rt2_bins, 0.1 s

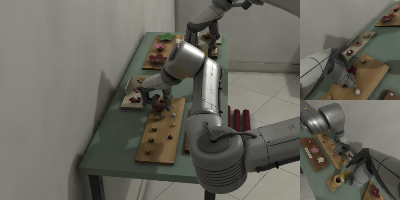R 497 -197 153, 0 0 -100, 92 39 0, 28, tips 15 27 134, 25 70 136, 6 72 135, -11 64 131. L 625 -71 22, -4 -10 -99, -93 37 0, 7, tips 17 -34 122, 18 -68 123, 7 -47 77, -11 -43 68. Camera 488 929 645, 14 -85 -51, -99 -13 -5

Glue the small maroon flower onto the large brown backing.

0 128 128 128 128 128 128 223 128 128 128 128 128 128 128 128 128 128 128 128 124 133 133 129 126 119 255 128 128 128 128 128 128 128 128 126 128 128 127
